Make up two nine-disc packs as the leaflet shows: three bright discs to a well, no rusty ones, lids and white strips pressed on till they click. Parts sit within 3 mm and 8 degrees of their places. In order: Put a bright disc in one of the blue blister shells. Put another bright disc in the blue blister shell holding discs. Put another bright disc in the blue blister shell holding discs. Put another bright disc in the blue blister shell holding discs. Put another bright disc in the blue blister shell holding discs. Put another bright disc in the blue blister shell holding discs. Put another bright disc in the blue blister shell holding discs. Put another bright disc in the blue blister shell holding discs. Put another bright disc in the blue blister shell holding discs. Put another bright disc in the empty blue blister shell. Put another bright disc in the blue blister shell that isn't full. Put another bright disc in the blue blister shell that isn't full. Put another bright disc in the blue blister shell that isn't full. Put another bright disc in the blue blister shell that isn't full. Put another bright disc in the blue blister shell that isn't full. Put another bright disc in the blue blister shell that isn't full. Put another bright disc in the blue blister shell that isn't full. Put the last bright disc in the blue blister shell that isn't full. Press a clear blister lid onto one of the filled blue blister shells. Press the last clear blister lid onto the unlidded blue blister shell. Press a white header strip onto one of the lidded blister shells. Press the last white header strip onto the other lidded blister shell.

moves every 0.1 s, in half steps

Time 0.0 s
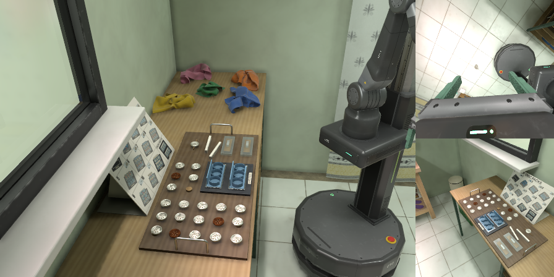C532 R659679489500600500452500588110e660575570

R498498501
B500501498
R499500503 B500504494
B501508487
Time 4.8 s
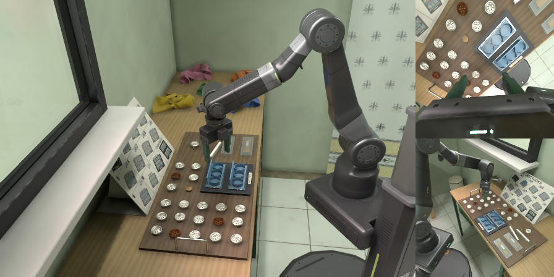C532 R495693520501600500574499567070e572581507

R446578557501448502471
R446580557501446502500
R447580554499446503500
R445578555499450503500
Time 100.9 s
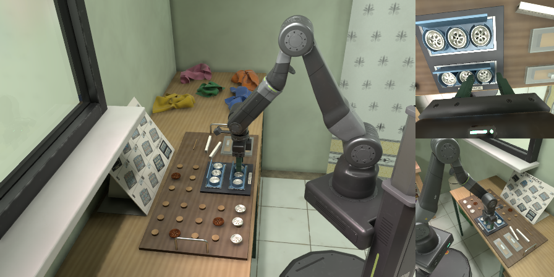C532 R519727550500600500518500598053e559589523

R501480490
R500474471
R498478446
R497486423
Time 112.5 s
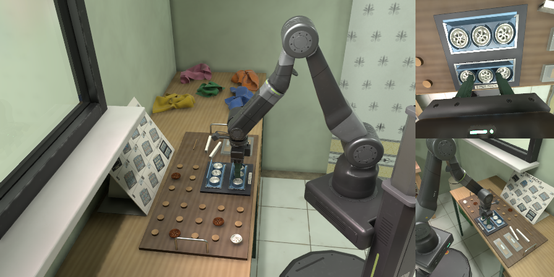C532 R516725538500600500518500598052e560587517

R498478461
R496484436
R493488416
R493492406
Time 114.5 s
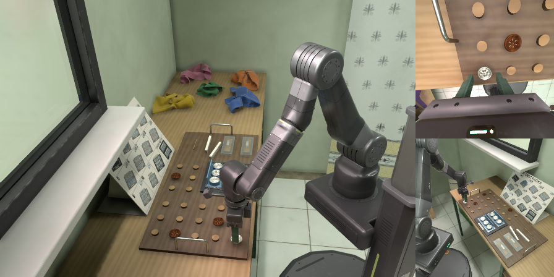C532 R509726460500600500517500598052e562593474

R501516502
R501530502
R501528502
R501516502
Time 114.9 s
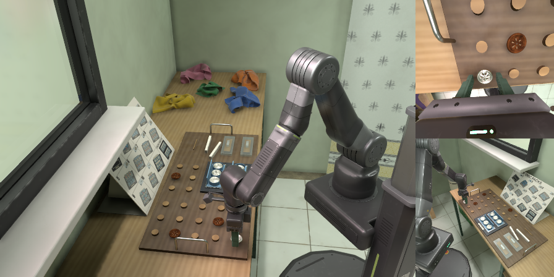C532 R509731460500600500517500598052e559595473

R501508502
hold
hold
R501498502500500500484
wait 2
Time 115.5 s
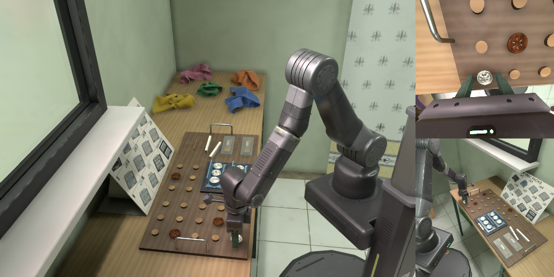C532 R509732460500600500517500598052e558596472

hold
hold
hold
R502496503
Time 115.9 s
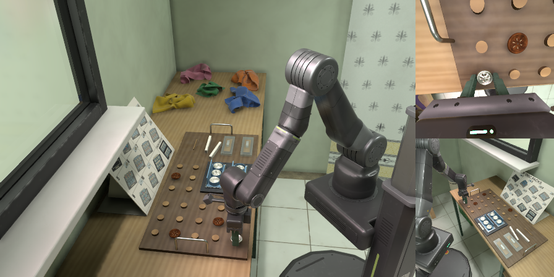C532 R509732460500600500517500598038e558596472

R502484511500500500497
R504472521
R506470546
R508476571
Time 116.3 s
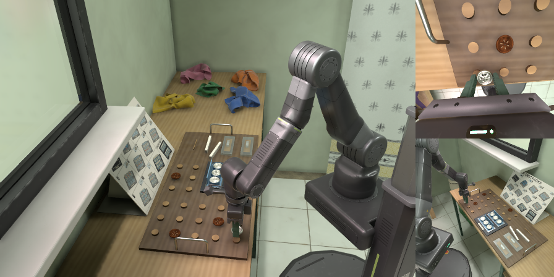C532 R509727467500600500517500598038e561592476

R513482592
R515484603
R515484607
R516486612
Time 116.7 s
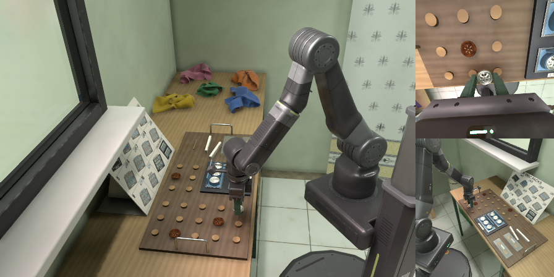C532 R512724489500600500517500598038e563588488

R514488613
R514490613
R514492613
R517492613
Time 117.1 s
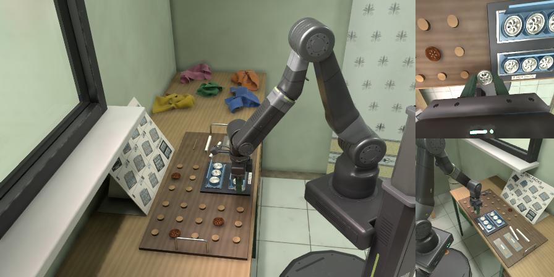C532 R516722513500600500517500598038e564585501

R515494614
R514494613
R511498608
R509502602
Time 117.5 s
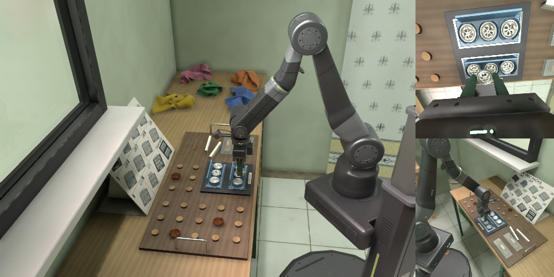C532 R518721537500600500517501598038e564585514

R507510587
R503518570
R500522543
R499522520
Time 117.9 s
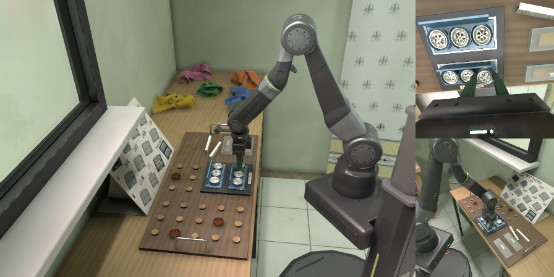C532 R519725550500600500517500598038e561588523

R500514507
hold
hold
hold
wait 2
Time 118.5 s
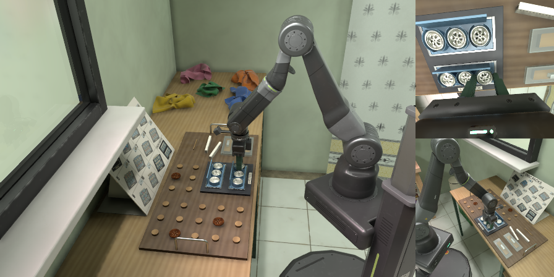C532 R519726550500600500517500598038e559589523

R502498499
R503498498
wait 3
R502500499500500500514
hold
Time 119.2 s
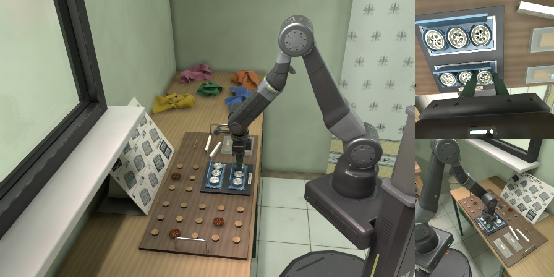C532 R519727550500600500517500598038e559589523

hold
hold
hold
hold
R503490505500508500500
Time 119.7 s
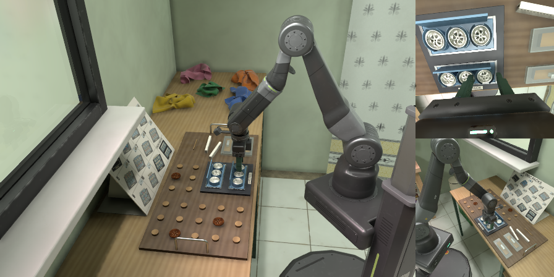C532 R519727550500600500517500598052e559589523

R506474513500522500500
R508466526498538501500
R506468539498550501500
R501478552500560500472
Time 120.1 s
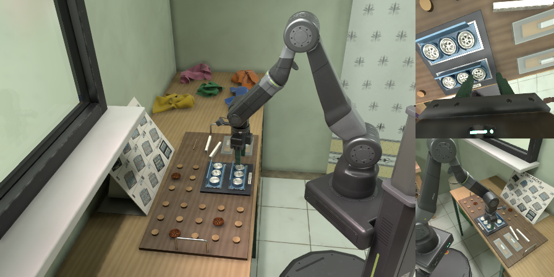C532 R520721555500600499542501591052e564586525

R496486563502568499500
R490494569500574500500
R485498572500576500500
R483502573500576500500
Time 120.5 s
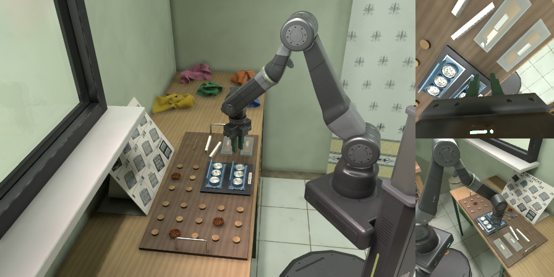C532 R517719570500600499583500556024e562588533

R482502574501574502500
R482504574500570500500
R481506573502564499500
R482510567502556499500
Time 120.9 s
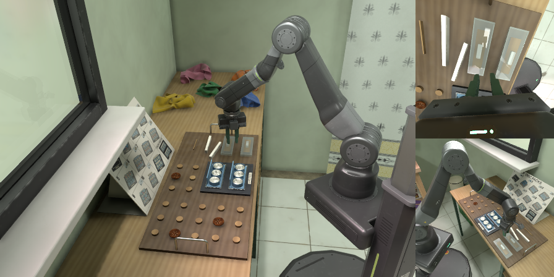C532 R513720586500600500600500507024e558594542

R485512558501546502500
R488514547501530502500
R492516532
R498514518500502500500
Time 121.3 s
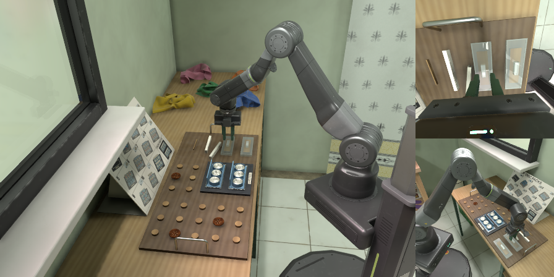C532 R510724596500600500599500483024e555599549

R500506507
R501500502501500502500
R502498499
hold
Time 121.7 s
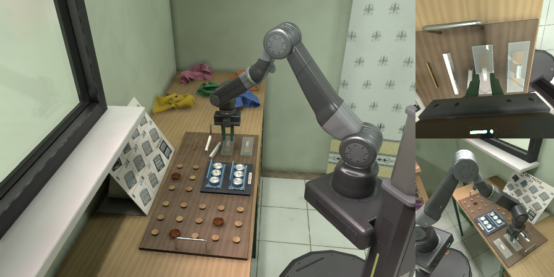C532 R510725597500600500599500483024e554600549

R502506499
R502520499
R503528498
R502522499
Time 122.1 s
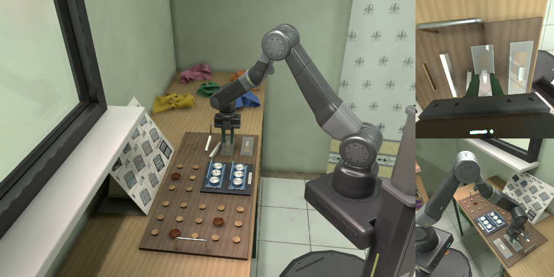C532 R510729597500600500599500483024e553602550

R502512499
hold
hold
R502498499500500500476
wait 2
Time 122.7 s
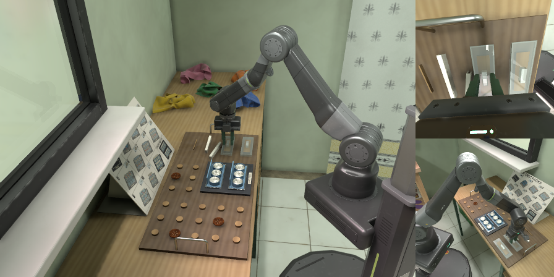C532 R509730597500600500599500483024e552603551

hold
hold
hold
R503494498
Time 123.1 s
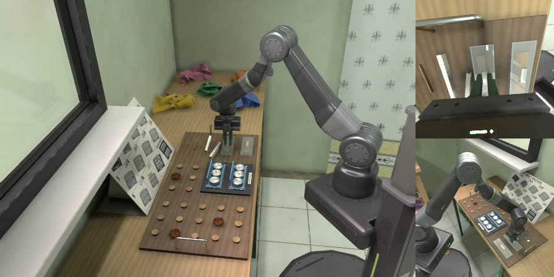C532 R509730597500600500599500483011e552603551

R502480489
R501464476
R494460451
R490466427
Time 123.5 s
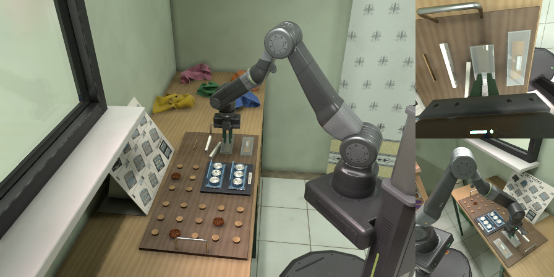C532 R508724590500600500599500483011e554599546

R483472408
R481476398
R477480393
R476482391
